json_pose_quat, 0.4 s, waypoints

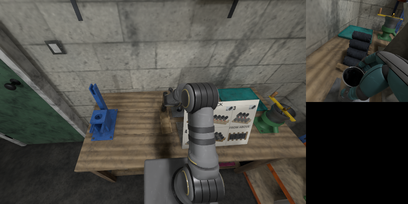R 551 -80 109, 57 -7 -82, -13 -99 0, 38, tips 15 10 105, 18 60 105, 3 60 106. Base. Head -3 50. Camera 17 155 761, 64 -3 -77, -5 -100 0
{"arm": {"position": [0.551, -0.080, 0.109], "rotation": [0.019, 0.952, -0.060, 0.299], "gripper": 0.038, "thumb": [0.015, 0.010, 0.105], "index": [0.018, 0.060, 0.105], "middle": [0.003, 0.060, 0.106]}, "base": [0.000, 0.000, 0.000], "head": [-0.051, 0.872]}

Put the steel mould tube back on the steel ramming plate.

{"arm": {"position": [0.555, -0.079, 0.108], "gripper": 0.041, "thumb": [0.015, 0.007, 0.105], "index": [0.018, 0.062, 0.105], "middle": [0.003, 0.062, 0.106]}, "head": [-0.050, 0.871]}
